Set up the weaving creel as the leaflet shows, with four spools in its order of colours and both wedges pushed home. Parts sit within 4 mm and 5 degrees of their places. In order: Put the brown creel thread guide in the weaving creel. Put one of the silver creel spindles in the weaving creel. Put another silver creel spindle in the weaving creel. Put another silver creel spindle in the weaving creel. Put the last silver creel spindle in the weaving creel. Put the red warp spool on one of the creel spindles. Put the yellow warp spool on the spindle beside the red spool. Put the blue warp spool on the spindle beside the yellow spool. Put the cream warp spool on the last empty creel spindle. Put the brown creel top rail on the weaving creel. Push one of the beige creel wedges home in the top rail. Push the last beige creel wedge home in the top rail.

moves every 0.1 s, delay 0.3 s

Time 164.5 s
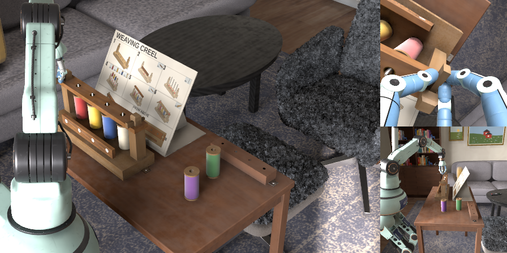C536 R383766691505600503432501574010t500483647i510506645m492506645e400677609

Ri501500500m498500500
R500500499m498500500
R496500496499499501500m498499500
R491501492498499502500m498499500
R488501489498499503500i501501500m498500500
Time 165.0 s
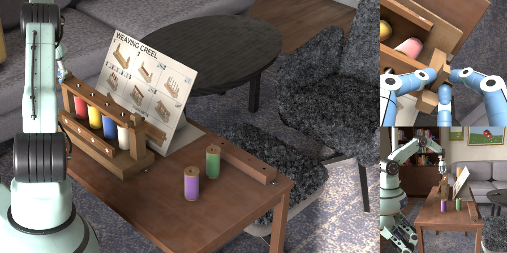C536 R383766691505600503432501574016t500481646i513508645m489508644e400677609

R487500490499499503500t500500501i503502501m497502501
R487500498499500502500t500499501m497502502
R490500506m497502502
R497501509i502501501
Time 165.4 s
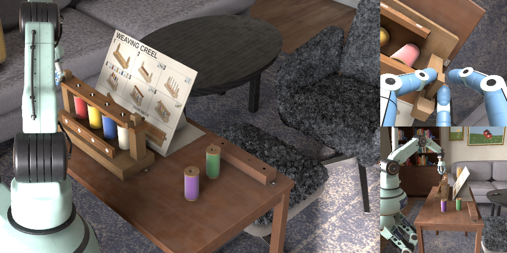C536 R380766688503600501431501573017t500481646i513508645m487507644e399675608

R504500508
R507500507
R507500506
R505500505
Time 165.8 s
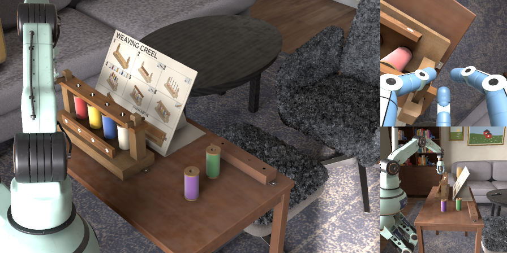C536 R376766689501600500431501573022t500480647i516509646m484509646e398677609

R503500503m499500500
hold
R501500501
hold
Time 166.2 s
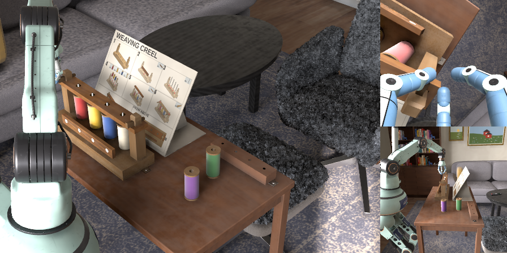C536 R379766692501600500431501573023t500480647i517510646m483510646e399680611

hold
R496498497t500494500i506503500m495503500
R492494493t500480499i516509500m485509500
R492483492501500501500t500476499i520511500m481511500
R494471494t500483500
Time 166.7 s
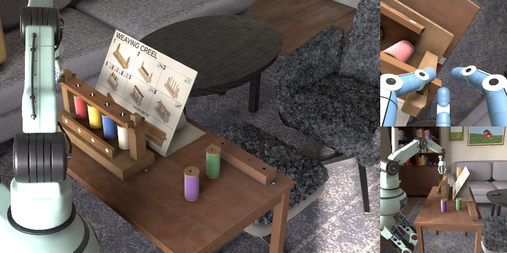C536 R379766692501600500432501573024t500480647i517510646m483510646e399680611

R494463495500500500500t500493500
R493462494i503502500
R490461490
R486461487
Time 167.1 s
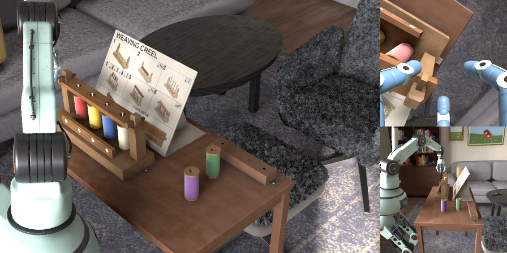C536 R376759689500600501432499573064t500458646i534519647m466519647e398674607

R485465486
R485471486
R489480490
R492486493
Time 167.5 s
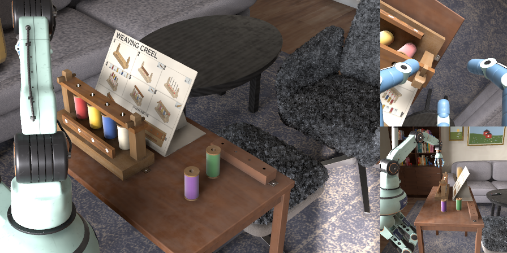C536 R372742685500600501432499573070t500457646i537521647m463521646e397667602

hold
R499499499
hold
R500500500
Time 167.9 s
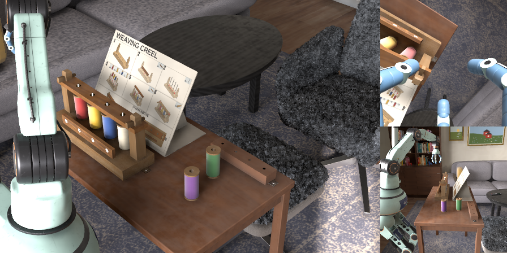C536 R367732680501600501432499573070t500457646i537521647m463521646e395662598

hold
hold
hold
hold
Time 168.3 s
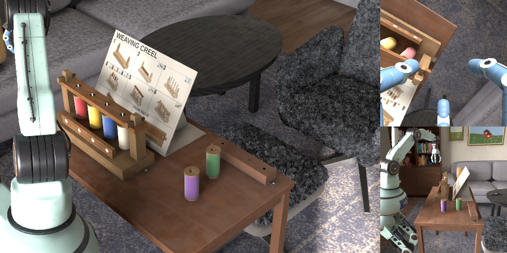C536 R366731680500600501432500573070t500457646i537521647m463521646e395662598

hold
hold
hold
hold
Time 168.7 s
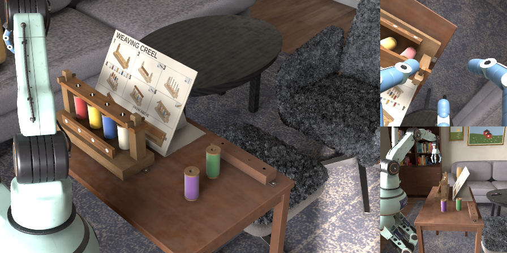C536 R366731680500600501432500573070t500457646i537521647m463521646e395662598

done
